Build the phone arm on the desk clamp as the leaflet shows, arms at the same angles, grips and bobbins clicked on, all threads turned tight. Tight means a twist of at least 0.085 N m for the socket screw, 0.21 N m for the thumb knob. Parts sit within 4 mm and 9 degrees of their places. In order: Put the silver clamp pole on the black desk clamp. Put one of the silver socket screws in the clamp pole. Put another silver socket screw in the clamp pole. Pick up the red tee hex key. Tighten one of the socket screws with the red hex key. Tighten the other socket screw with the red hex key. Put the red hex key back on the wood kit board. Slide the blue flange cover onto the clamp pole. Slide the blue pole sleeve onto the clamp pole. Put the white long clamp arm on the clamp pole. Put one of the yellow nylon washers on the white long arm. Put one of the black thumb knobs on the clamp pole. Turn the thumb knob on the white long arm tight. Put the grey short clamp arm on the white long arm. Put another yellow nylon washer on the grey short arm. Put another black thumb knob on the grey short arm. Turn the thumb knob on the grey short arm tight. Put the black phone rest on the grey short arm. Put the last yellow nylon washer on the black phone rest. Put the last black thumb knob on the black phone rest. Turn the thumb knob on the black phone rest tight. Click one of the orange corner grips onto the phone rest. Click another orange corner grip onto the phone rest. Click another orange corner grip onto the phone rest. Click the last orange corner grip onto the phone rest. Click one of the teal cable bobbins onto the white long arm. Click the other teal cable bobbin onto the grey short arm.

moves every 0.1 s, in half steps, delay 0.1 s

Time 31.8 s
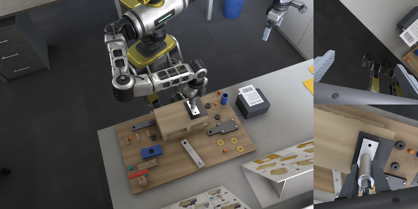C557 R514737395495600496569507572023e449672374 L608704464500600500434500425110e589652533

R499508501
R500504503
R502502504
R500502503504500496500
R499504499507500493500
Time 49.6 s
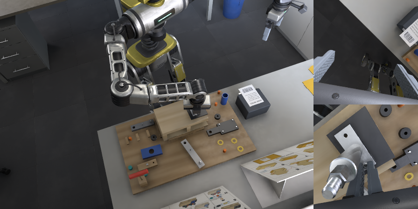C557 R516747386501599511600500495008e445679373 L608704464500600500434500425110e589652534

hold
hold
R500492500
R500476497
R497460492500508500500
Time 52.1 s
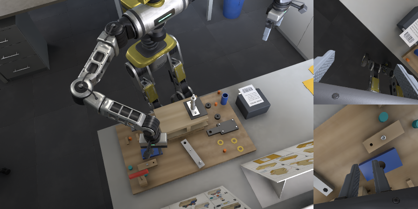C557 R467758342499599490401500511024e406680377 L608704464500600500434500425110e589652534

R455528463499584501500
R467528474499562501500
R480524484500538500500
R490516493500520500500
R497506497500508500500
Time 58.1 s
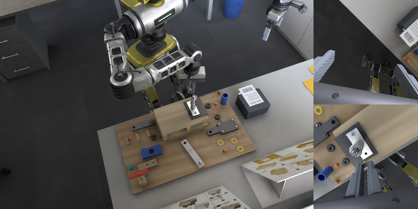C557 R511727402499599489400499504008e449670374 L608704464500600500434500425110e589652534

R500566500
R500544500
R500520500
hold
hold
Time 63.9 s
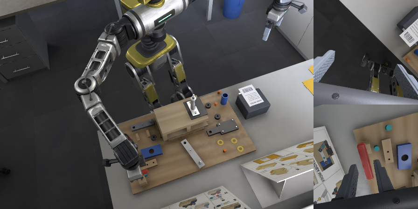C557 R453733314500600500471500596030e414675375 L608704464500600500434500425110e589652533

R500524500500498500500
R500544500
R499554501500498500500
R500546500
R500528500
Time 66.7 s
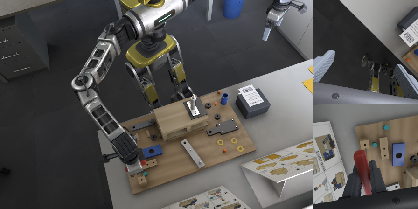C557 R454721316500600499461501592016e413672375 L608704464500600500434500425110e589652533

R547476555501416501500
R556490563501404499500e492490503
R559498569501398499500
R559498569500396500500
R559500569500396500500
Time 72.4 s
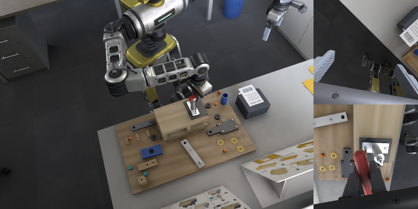C557 R516718387500600500440500580016e445664373 L608704464500600500434500425110e589652534

R500498500500390500500
R500500500500388500500
R500500500500388500500
R500500500500388500500
R500500500500386500500
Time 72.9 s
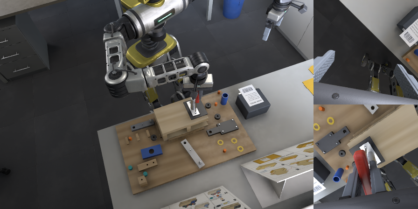C557 R516717387500600500400500504016e445666373 L608704464500600500434500425110e589652534

R500500500500386500500e500502500
R500500500500388500500
R500500500500388500500
R500500500500386500500
R500500500500386500500
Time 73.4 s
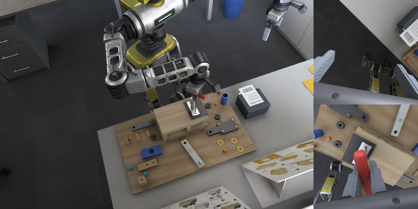C557 R516717387500600500456500410016e445667373 L608704464500600500434500425110e589652534

R500500500500388500500
R500500500500388500500e500500500
R500500500500388500500
R500500500500388500500
R500500500500386500500
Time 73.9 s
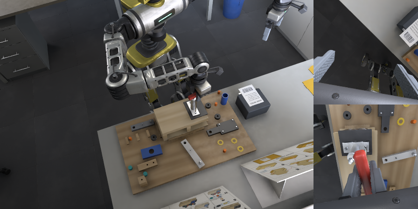C557 R516717387500600500556500417016e445668373 L608704464500600500434500425110e589652534

R500500500501386501500
R500500500501388501500
R500498500500388500500
R500498500500386500500
R500500500500386500500e500498500
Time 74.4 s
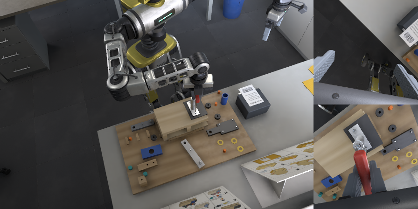C557 R516717387500600500600500508016e446670373 L608704464500600500434500425110e589652534

R500502500500388500500
R500500500500396500500
R500500500500434500500
R500500500500476500500
hold
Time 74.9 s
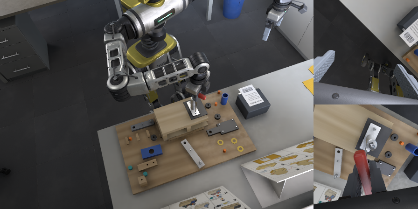C557 R516717387500600500555500584016e446671373 L608704464500600500434500425110e589652534

hold
R500502500500498500500
R500506500
R500508500
R500510500
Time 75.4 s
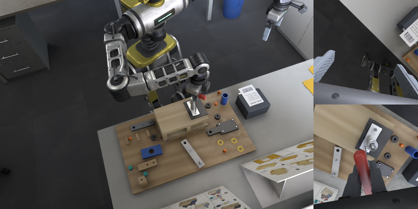C557 R516718387500600500552500585016e446671373 L608704464500600500434500425110e589652534

R500508500
R500506500500506500500
R500502500500544500500
R499502501500586500500
R499502501500606500500
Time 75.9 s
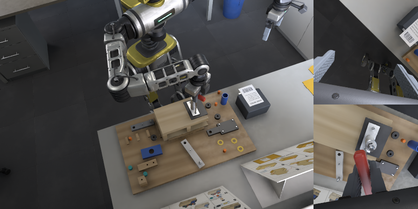C557 R516720387500600500570500571016e446672373 L608704464500600500434500425110e589652534

R500502500500610500500
R500502500500612500500e497492500
R500502500500612500500
R500502500500610500500
R500500500501610501500
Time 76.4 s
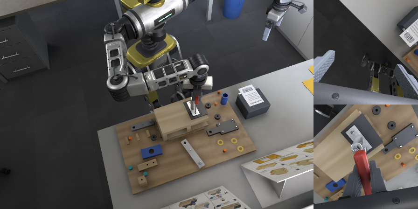C557 R516720387500600500597500477016e445671373 L608704464500600500434500425110e589652534

R500500500501610501500
R500500500500610500500
R499500501500610500500
R499500501500610500500
R500502500500610500500e497490500
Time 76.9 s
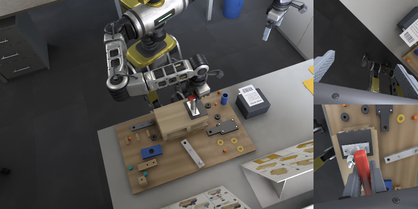C557 R516720387500600500531500405016e445671373 L608704464500600500434500425110e589652534

R500502500501610501500
R500500500501612501500
R500500500501610501500
R499500501500610500500
R499500501500610500500
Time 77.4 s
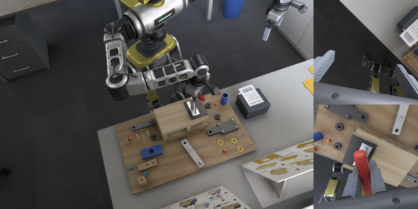C557 R516720387500600500434501425016e445669373 L608704464500600500434500425110e589652534

R500502500501610501500
R500502500501610501500
R500502500501610501500e501488501
R500502500500612500500
R500500500500612500500
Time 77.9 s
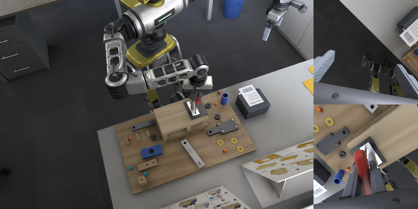C557 R516720387501600500402500518016e445668373 L608704464500600500434500425110e589652534

R500500500500606500500
R500500500501582501500
R500500500501558501500
R500500500500546500500
R499500501500542500500
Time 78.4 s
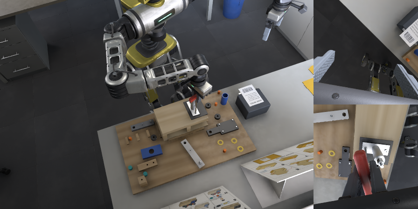C557 R516720387500600500442500582016e445667373 L608704464500600500434500425110e589652534

R499500501500538500500e502456507
R500498500e500436511
R500492500500498500500e505458510
R500486500500474500500
R500482500500452500500
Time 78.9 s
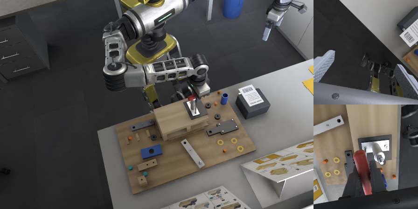C557 R516720387501600500459500591016e445658375 L608704464500600500434500425110e589652534

R500488500500424500500
R500494500499402501500
R500500500499390501500
R500500500500388500500
R500500500500388500500
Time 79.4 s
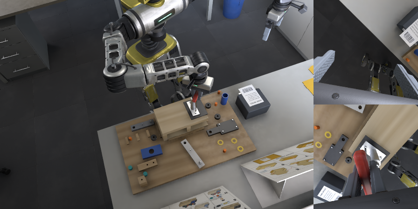C557 R516717387500600500404500529016e445659374 L608704464500600500434500425110e589652534

R500500500500388500500e499504499
R500500500500386500500
R500500500500386500500
R500500500500388500500
R500500500500388500500
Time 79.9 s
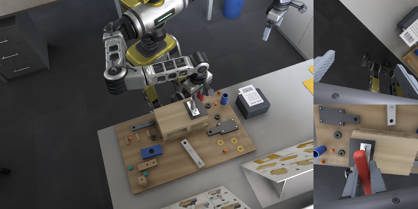C557 R516717387500600500420500440016e445662374 L608704464500600500434500425110e589652534

R500500500500388500500
R500500500500386500500
R500500500500386500500e500502500
R500498500500388500500
R500498500501388501500
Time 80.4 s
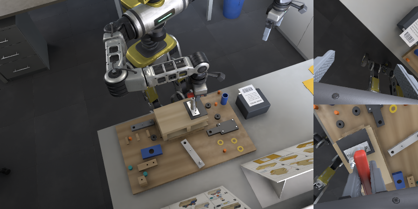C557 R516717387500600500523500403016e445664373 L608704464500600500434500425110e589652534

R500500500501388501500
R500502500500386500500
R500500500500386500500
R499498499500388500500e500500500
R500500500500388500500
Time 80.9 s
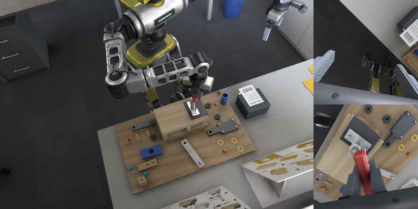C557 R516717387500600500593500462016e445667373 L608704464500600500434500425110e589652534

R500500500500386500500
R500500500500386500500
R500500500500388500500
R500500500500392500500
R500500500500430500500
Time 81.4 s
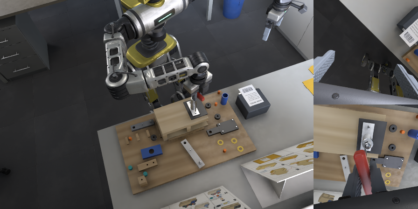C557 R516717387500600500579500562016e445668373 L608704464500600500434500425110e589652534

R500500500500474500500
hold
hold
R500504500
R500506500500498500500
R500510500
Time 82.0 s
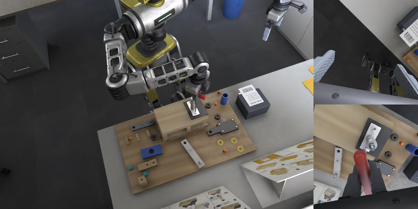C557 R516717387500600500556500583016e445669373 L608704464500600500434500425110e589652534

R500510500
R500508500
R500506500500508500500
R500504500500550500500e504492501
R500504500501594501500
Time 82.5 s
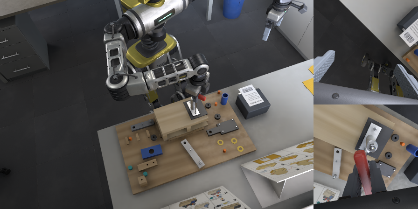C557 R516719387500600500556500583016e445670373 L608704464500600500434500425110e589652534

R500502500501614501500
R499502501501618501500
R499502501501618501500
R499502501500618500500
R500502500500620500500e501490501
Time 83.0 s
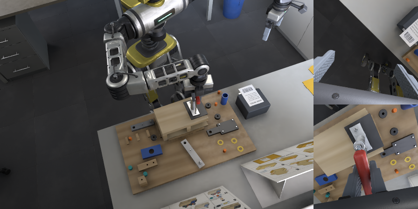C557 R516720387500600500600500497016e445669373 L608704464500600500434500425110e589652534

R500502500500620500500
R500502500501618501500
R500502500500618500500
R500502500500620500500
R500502500500620500500e494490500
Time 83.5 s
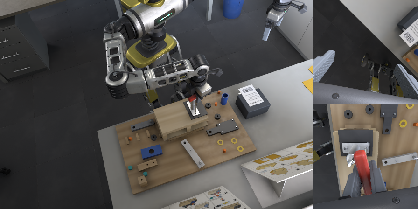C557 R516720387500600500542500409016e445667373 L608704464500600500434500425110e589652534

R499502499500618500500
R500500500500618500500
R500500500500618500500
R500500500500618500500
R499500501500618500500e499488501
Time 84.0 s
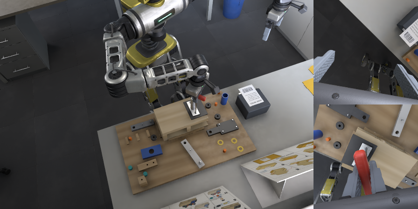C557 R516720387501600500438500422016e445665373 L608704464500600500434500425110e589652534

R500500500501620501500
R500500500501620501500
R500500500501618501500
R499500501500618500500
R499500501500618500500e500486503
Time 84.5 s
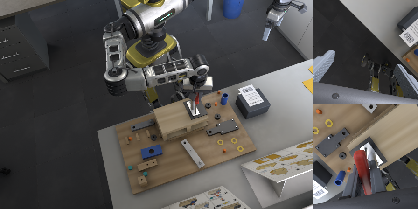C557 R516720387500600500402500521016e445663374 L608704464500600500434500425110e589652534

R500500500500618500500
R500500500501610501500
R500496500501564501500
R500492500500512500500
R500484500500474500500
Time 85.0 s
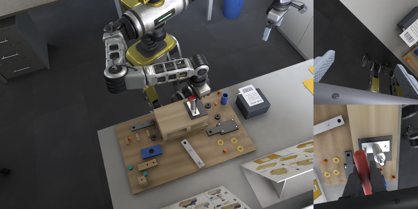C557 R516720387500600500459500591016e445660374 L608704464500600500434500425110e589652534

R500480500500450500500
R500490500500422500500
R500498500500400500500
R500500500500390500500
R500500500499388499500e499504499
